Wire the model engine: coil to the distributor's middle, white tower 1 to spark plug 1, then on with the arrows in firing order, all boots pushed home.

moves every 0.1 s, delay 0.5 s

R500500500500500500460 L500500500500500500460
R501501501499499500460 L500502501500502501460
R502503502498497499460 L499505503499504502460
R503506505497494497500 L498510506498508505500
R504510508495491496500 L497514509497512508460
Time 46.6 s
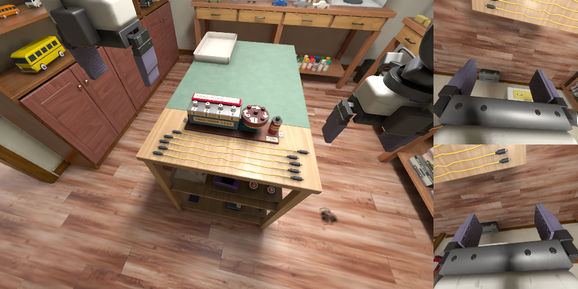C553 R567561299500600500598500479094e619528238 L459539318500600500598500479094e394509271

R506512510493488496500 L497518512496515510460
R507513511492486495460 L497520513496517510460
R507514511492486494460 L497520513496517510468
R506514511492486494460 L497519512496517511500e514504512
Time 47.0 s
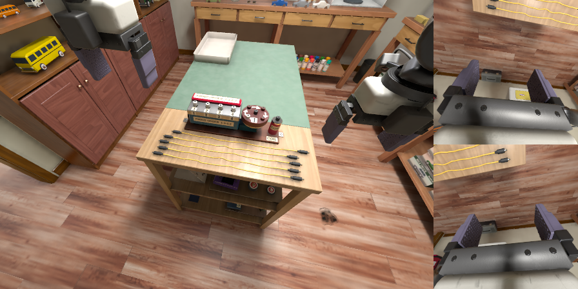C553 R567562300502600498599498484094e619528239 L458542319497600499596503473077e395509273

R506514511492486495460e488500514 L497519513496517511500e515504511
R507514511492486495465e486495512 L497520513496517510500e514505511
R507514512492486494500e484492510 L497520513496517510500
R507513512492486494500e483492511 L497519513496517510500
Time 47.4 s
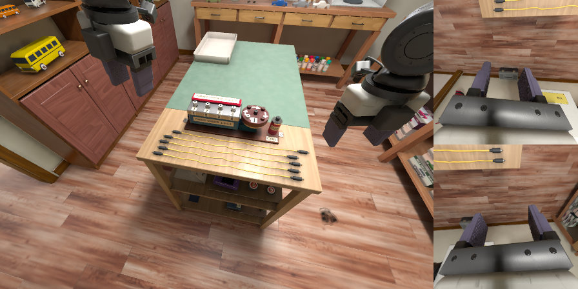C553 R570567304510599488599490503065e615531246 L457549324482598496586514451041e400512279

R506513512493486495500e484496512 L498519514497517511500
R507513512493486495500 L498520514497517511500
R507514512492486494500 L498520513496517510500
R506513512492486494500 L498519514496516510500
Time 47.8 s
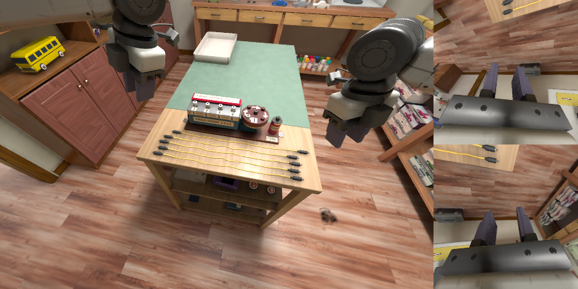C553 R572573308519596480596485522033e611531250 L456557329468595496571521433027e404514282

R505514513492486495500 L498519514496516510500
R506513513492486495500 L498519514496517510500
R507514512492486494500 L498520514496517510500
R506514512492486494500 L499519514497517511500
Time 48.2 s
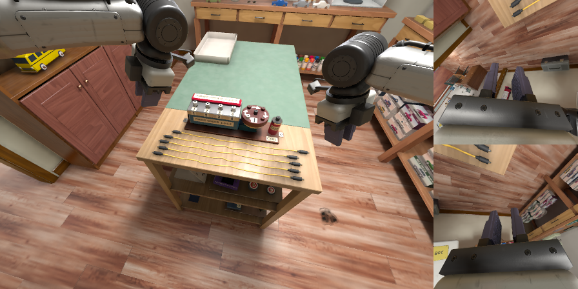C553 R576579314533591474587481545021e604530257 L455566336452588502546527415027e410518288

R506515513492486495500 L500520514496517511500e513506507
R506515514492486495500 L500520514496517510500e512506506
R507517515493486494500 L499523515496517510500e510509507
R506521515493485494500 L499527516496517510500e510512509
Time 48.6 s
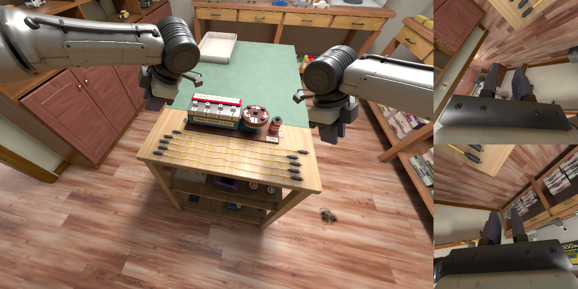C553 R578584318544585472576482562021e600533261 L454573341442581509523527406027e414521291

R506524516492486495500 L499530517496517510500
R507526517492486495500e485514513 L500532518497517510500
R508526518492486494500 L500534518497517510500e507522512
R507526518493485494500 L500534518496516510500e504528513
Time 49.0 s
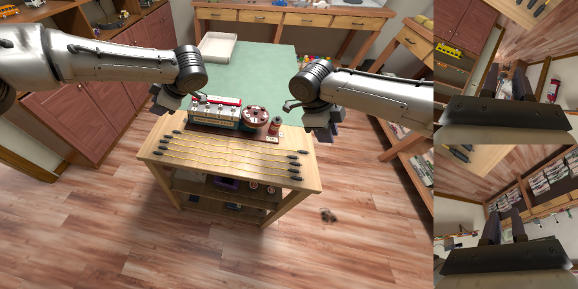C553 R581591325557577472558485580021e593538268 L454582348433571521492522403027e420525295

R506528517493486495500e490524511 L500535518496516510500e501532513
R506527515493488496500 L500534517496516510500e500531511
R505527512495491497500 L500534514497514508500e498530509
R503525508497494498500 L500533510498510505500e497531508
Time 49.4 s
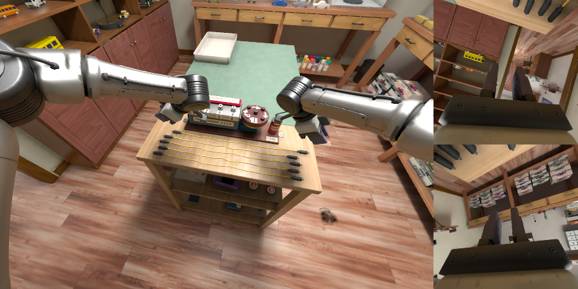C553 R584601332568569477540492591021e587545273 L454596355430562535466514407027e424532300

R501521504499496498500 L500527506499506503500e499524506
R500514501 L500519502
R500507500500500500500 L500510501
L500505500
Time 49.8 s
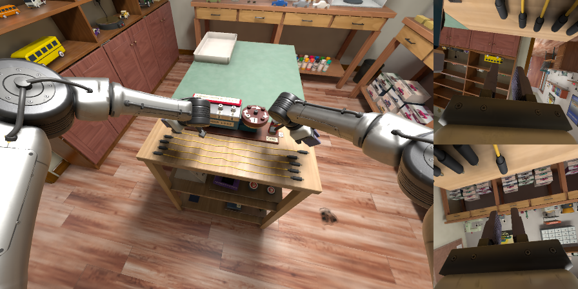C553 R586613338576563483523499597021e583554277 L454610362430555547446502416027e424545304

L500501500
hold
hold
R500503500 L501501502
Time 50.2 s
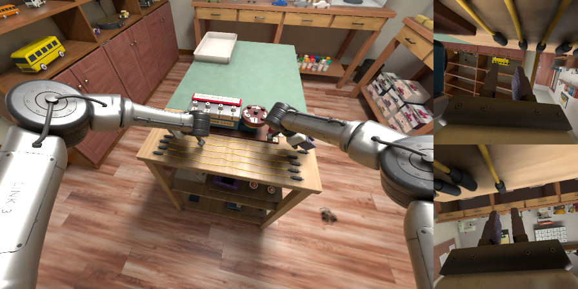C553 R587619339577561484520500598021e582558278 L454619364431553550441500419027e424552306

R500506500 L501504506e501509502
R500512500 L501509508e500516503
R501516500 L501514508e501518503
R500517499 L501515507e504516503
R500515499500501500500 L501515505
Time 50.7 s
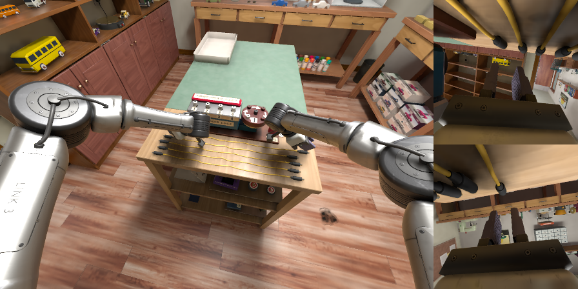C553 R587619339577562484520500598021e582558278 L454619364431553550441500419027e425553306

R500510500 L501512502
R500506500 L500508501
R500503500 L500505500
hold
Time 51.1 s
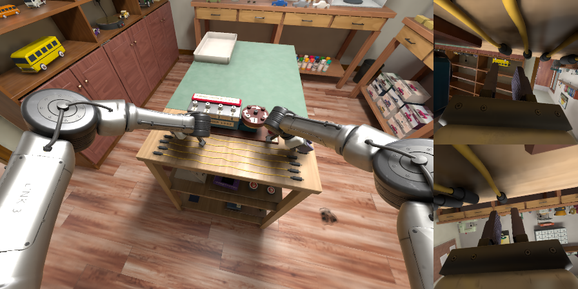C553 R587624339577562484520500598021e581561279 L454623366431553550441500419027e425558307

hold
R500500500500500500479 L500499501500500500473
hold
L500500500
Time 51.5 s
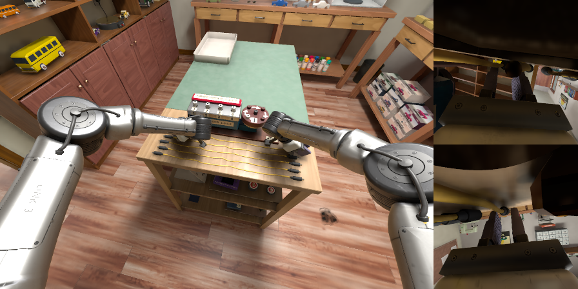C553 R587629339577562483521500598021e581564279 L454628368431553550441500419027e426562308

hold
hold
hold
hold
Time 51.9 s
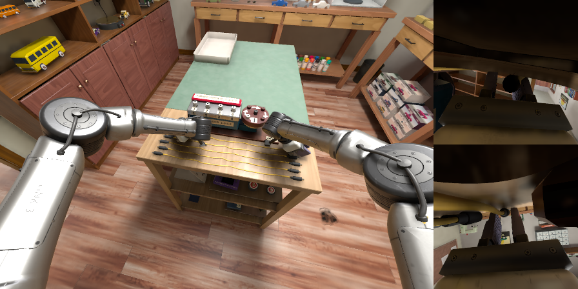C553 R587629339577562483521500598021e581564279 L454628368431553550441500419027e426562308

hold
R499495500501500501500 L500497498500499499500
R497489500503501503500 L501492496500498497500
R493482500505504506500 L506483494500496493500
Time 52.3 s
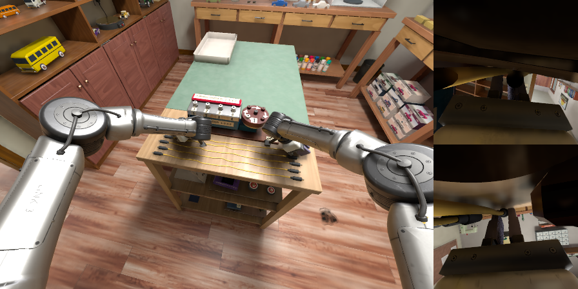C553 R587629339577562483521500598013e581565279 L455628368431553550441500419012e426562308

R490477500507506509500 L512478493500494489500
R489476498509507512500 L518477492500492486500
R488478495511508513500 L524479490499491484500
R489480494511508514500e519481488 L528481488499490483500
R488481494511508514500 L529481487500490482500e503491499
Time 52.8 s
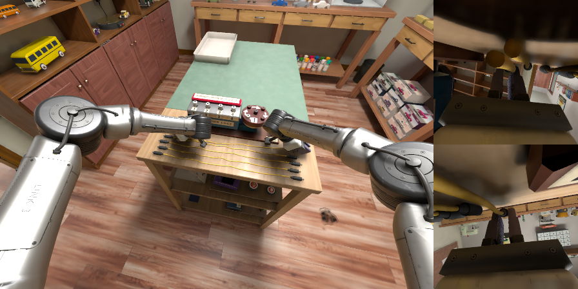C553 R586626339575564484522498597013e582563279 L455626367432555548443502418012e425561308

R488481494511508514500 L529481487500490482500e503491499
R488481494511508514500 L529481488500490482500e502493499
R488482494511508514500 L529482487499490483500e502496499
R488482495511508514500 L529482487499490483500e502496499
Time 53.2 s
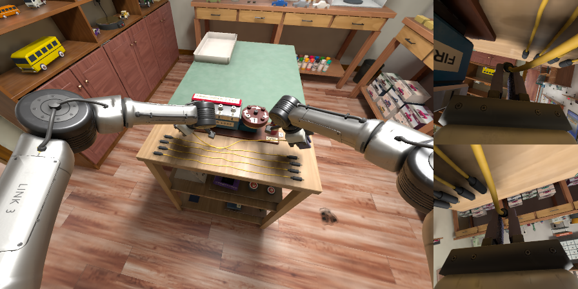C553 R580615337559580488535488593013e589554274 L465616362442571539456513411012e424556307

R488482496511509514500 L529482487499490482500e503496500
R488481498511508514500 L529482489500490482500
R489483503511508514500 L530483492500490483500
R491484510511508514500 L532484497499490483500
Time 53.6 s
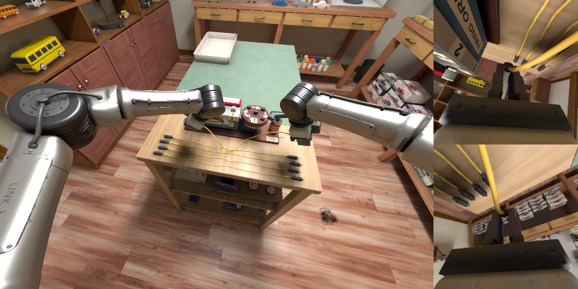C553 R575607335541591496548482586013e598548268 L477608357456584532474522406012e425553307

R492485518511508514500 L534485505499491482500
R492485524511508513500 L536486511500491482500
R493486526511508513500 L536486515500490482500
R493486526511508514500 L537486515500490482500
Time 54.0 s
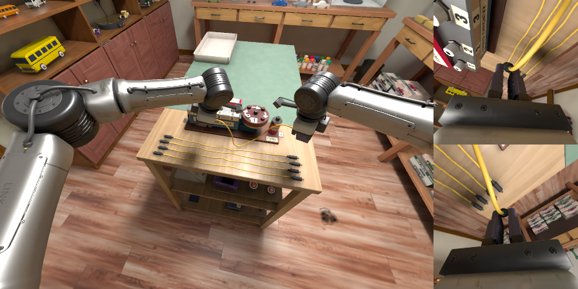C553 R570600334522597508562480576013e605546263 L489600352475593526495526403012e426552306

R493485526512508514500 L537486515500490482500e521501500
R493485526512508514500 L537486515500490482500
R492485526512508514500 L537485515500490482500
R492486526511508514500e497504503 L537486515500490483500
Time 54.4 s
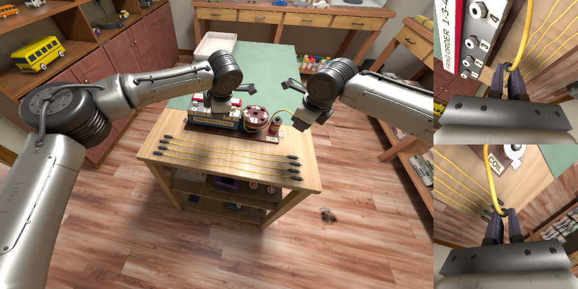C553 R567593343505598522574482564013e606547263 L504594355496597523515523404012e434554307

R493491524511507513500e498505503 L536487514501490483500
R494500520510507511500 L534491513501491483500
R495516513509506510500 L527504510500492484500
R497529507507505508500 L518519507500492486500
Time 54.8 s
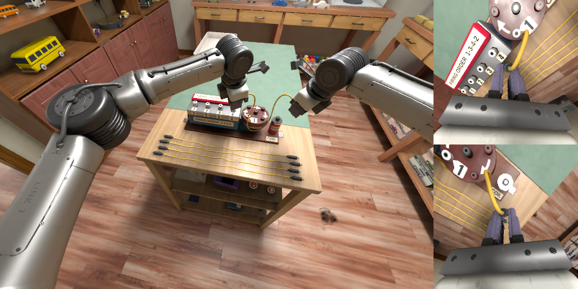C553 R565588353491593536583487554013e606549263 L518589361515596523531517407012e441554307

R499536502505503506500 L509529503500494489500
R499532500503502504500 L503531501500496492500e489519504
R499522500502501502500e504509498 L500524500
R500513501 L499514500
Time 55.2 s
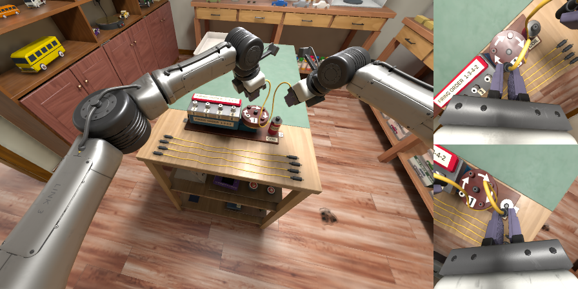C553 R561587363479583552590496543013e606553264 L533585367537589527549506413012e452558306

L500504500
hold
R500500499
hold
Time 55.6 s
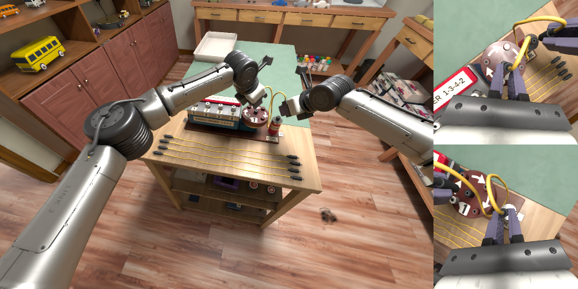C553 R561600363476578557592500539013e609561264 L536597368545585529555500416012e448565308

L500500500
hold
hold
hold
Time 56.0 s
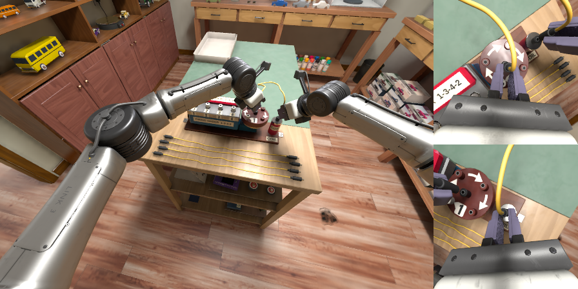C553 R561602363476578557592500539013e609561264 L536598368545584529555500416012e448566308

hold
hold
hold
hold
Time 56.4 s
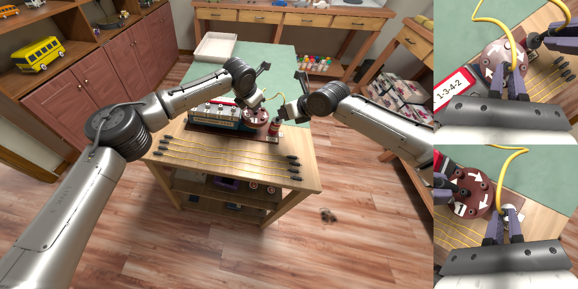C553 R561602363476578557592500539013e609561264 L536598368545585529554500416012e448566308

hold
hold
hold
hold
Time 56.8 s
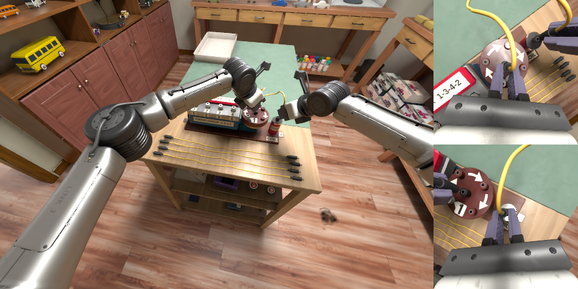C553 R561602363476578557592500539013e609561264 L536598368545585529554500416012e448566308

hold
hold
hold
hold
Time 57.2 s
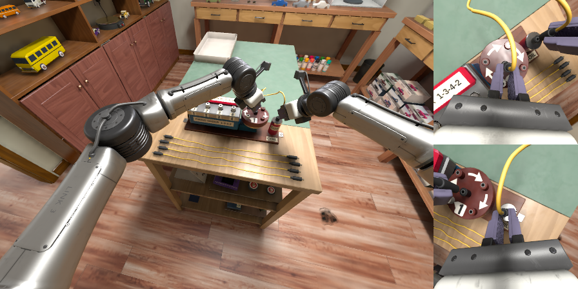C553 R561602363476578557592500539013e609561264 L536598368545585529554500416012e448566308

R500502501500500501500 L500503500
R500505501 L500506500501500499500
R500506500 L500507500
R500505499 L500506500
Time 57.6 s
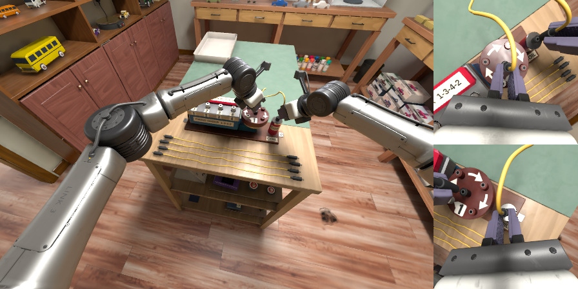C553 R561602363476578557592500539013e609561264 L536598368545585529554500416012e448566308

R500505499499500500500 L500505500
R501506499 L499506499499500501500
R500510498498500499500 L498509498499500502500
R500514496 L498513497498500503500
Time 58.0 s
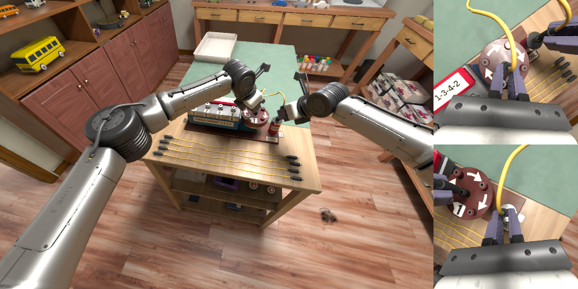C553 R561603363475578557592501539013e609562264 L536600368546584530554500416012e447567308

R500518495497500498500 L497517496
R499521494496500498500 L497520495498500503500
R499521494 L497518495498499503500
R499521494495500499500
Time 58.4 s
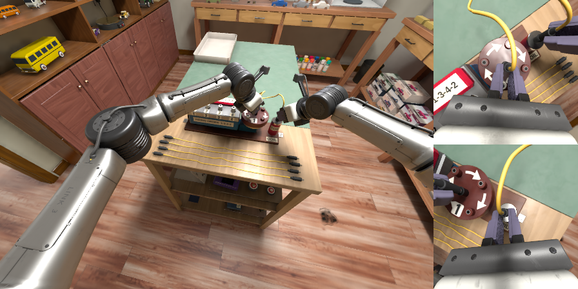C553 R561604363475578557592501539013e609563263 L536601368545584529554500416012e447568308

hold
hold
R499513495497500499500 L498513497498500502500
R500509497498500499500 L498509498499500501500
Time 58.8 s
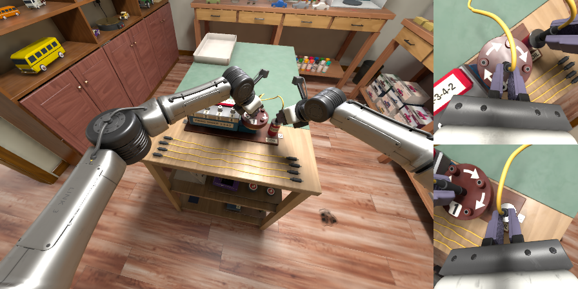C553 R561606363476578557592500539013e609564263 L535603367545584529554500416012e446570307

R500505498499500500500 L499505499
R500502499 L499502500500500501500
R500500500500500500500 L500500500500500500500
R500499500 L500498501
R500498501
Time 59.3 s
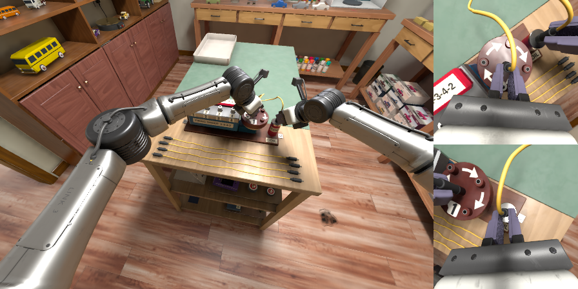C553 R561606363475578557592500539013e609564263 L536603367545584529555500416012e446570307

hold
hold
R500498501500500500510 L500498501501500500510
R500498501500500500509 L500498501501500500509
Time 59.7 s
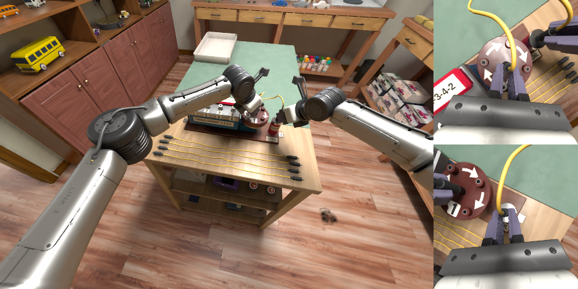C553 R561606363475578557592500539013e609564264 L536603368545584529555500416012e448569308

hold
hold
hold
R500502499
